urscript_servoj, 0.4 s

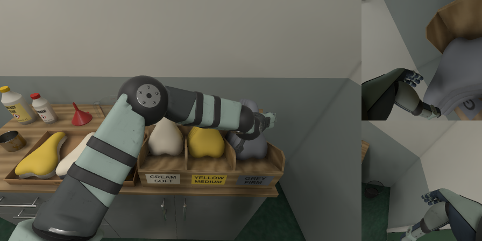R joints 167 -11 -57 96 -43 -39 15, 446 -414 1340, 0 -1 -100, 91 -42 1, 81, tips 13 -10 103, 18 89 104, 3 90 105, -11 90 102. L joints 122 0 53 82 29 25 -97, 668 -46 1146, 81 32 -49, -36 93 2, 71, tips 13 2 104, 18 -81 106, 4 -81 105, -11 -81 102. Torso joints 806. Base. Head 23 41. Camera 133 31 1548, 69 29 -66, 39 -92 0
servoj([2.9170, -0.1923, -0.9933, 1.6755, -0.7491, -0.6812, 0.2671]) # right
rq_move(0) # right
set_thumb([0.013, -0.010, 0.103]) # right
set_index([0.018, 0.089, 0.104]) # right
set_middle([0.003, 0.090, 0.105]) # right
set_ring([-0.011, 0.090, 0.102]) # right
servoj([2.1228, 0.0063, 0.9199, 1.4374, 0.5089, 0.4413, -1.6852]) # left
rq_move(32) # left
set_thumb([0.013, 0.002, 0.104]) # left
set_index([0.018, -0.081, 0.106]) # left
set_middle([0.004, -0.081, 0.105]) # left
set_ring([-0.011, -0.081, 0.102]) # left
set_torso([0.806])
set_base([0.000, 0.000, 0.0000])
set_head([0.3997, 0.7161])

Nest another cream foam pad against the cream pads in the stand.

servoj([2.9161, -0.1907, -0.9918, 1.6705, -0.7490, -0.6840, 0.2697]) # right
servoj([2.2487, 0.3121, 0.9508, 1.7756, 0.5505, 0.3625, -1.6392]) # left
rq_move(30) # left
set_torso([0.805])
set_base([0.000, 0.000, -0.0003])
